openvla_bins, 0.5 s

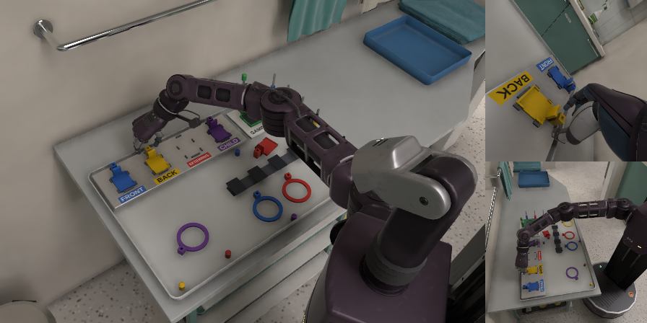R -250 -37 1170, -20 52 83, -80 40 -45, 23, tips 13 15 105, 13 64 106, 5 37 62, -9 34 55, -18 33 50. Base. Camera 1684, 7 -65 -76

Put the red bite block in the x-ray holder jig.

180 114 118 134 124 118 83 128 128 128 128 128 128 128 128 128 128 128 128 128 128 128 128 128 128
